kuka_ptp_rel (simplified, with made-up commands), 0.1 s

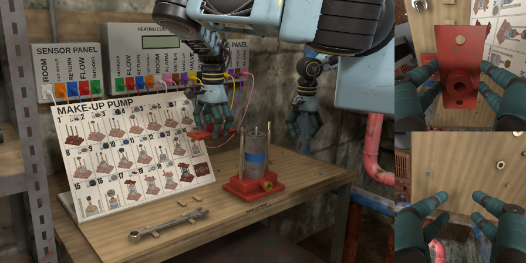R joints 81 82 -107 123 -107 69 -137, 358 -329 126, 1 0 -100, 100 2 1, 33, tips 18 -25 131, 19 25 131, -19 25 132, -19 -24 131. L joints 98 13 -112 85 -80 71 55, 476 16 191, 0 0 -100, 97 -23 0, 51, tips 18 33 130, 19 -34 131, -19 -34 131, -19 33 131. Torso joints 794. Base. Camera -110 757 464, 63 -73 -28, -76 -65 0

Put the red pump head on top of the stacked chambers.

R: GRIP(32.6)
L: PTP_REL {A1 0.46, A2 -3.37, A3 1.31, A4 -2.12, A5 0.94, A6 1.33, A7 1.29}
L: GRIP(35.6)
